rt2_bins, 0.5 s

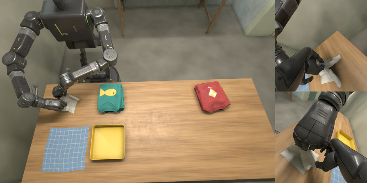R 587 -70 102, -9 0 -100, 3 100 0, 21, tips 15 22 124, 15 72 125, 6 44 74, -10 40 66, -21 39 59. L 511 -63 108, 9 0 -100, -2 100 0, 0, tips 13 -41 124, 19 -54 126, 7 -45 62, -10 -43 56, -22 -41 51. Base. Camera 969 443 1074, -42 2 -91, 7 100 -1

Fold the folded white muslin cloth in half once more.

0 142 118 146 142 127 122 192 128 126 128 128 130 128 128 128 128 128 128 128 128 128 128 126 129 133 128 128 128 255 128 128 128 128 128 128 128 128 128 128 128 128 128 128 128 128 128 128
